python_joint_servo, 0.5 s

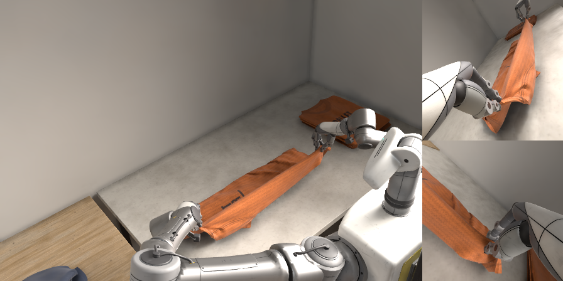R joints 13 68 -13 134 45 -64 39, 571 -338 124, 22 6 -97, 94 27 23, 0, tips 17 40 135, 25 55 136, 8 57 136, -11 52 131. L joints 97 91 -112 126 124 -11 -33, 563 277 125, 17 -24 -96, -54 79 -29, 0, tips 17 -44 135, 26 -55 136, 7 -52 135, -11 -51 131. Torso joints 640. Base. Camera -292 746 1195, 67 -44 -60, -60 -80 -8
right.servo_j([0.234, 1.181, -0.233, 2.346, 0.778, -1.111, 0.675])
right.gripper.move(0.000)
right.move_thumb(0.017, 0.040, 0.135)
right.move_index(0.025, 0.055, 0.136)
right.move_middle(0.008, 0.057, 0.136)
right.move_ring(-0.011, 0.052, 0.131)
left.servo_j([1.699, 1.586, -1.952, 2.197, 2.162, -0.190, -0.577])
left.gripper.move(0.000)
left.move_thumb(0.017, -0.044, 0.135)
left.move_index(0.026, -0.055, 0.136)
left.move_middle(0.007, -0.052, 0.135)
left.move_ring(-0.011, -0.051, 0.131)
torso.move(0.640)
base.move(0.000, 0.000, 0.000)

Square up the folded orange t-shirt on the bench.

right.servo_j([0.408, 1.158, -0.245, 2.229, 0.823, -1.086, 0.639])
right.move_thumb(0.023, 0.083, 0.112)
right.move_index(0.019, 0.030, 0.123)
right.move_middle(0.006, 0.044, 0.128)
right.move_ring(-0.011, 0.051, 0.131)
left.servo_j([1.605, 1.545, -1.671, 1.998, 2.390, -0.370, -0.718])
left.move_thumb(0.022, -0.084, 0.113)
left.move_index(0.018, -0.029, 0.123)
left.move_middle(0.005, -0.040, 0.128)
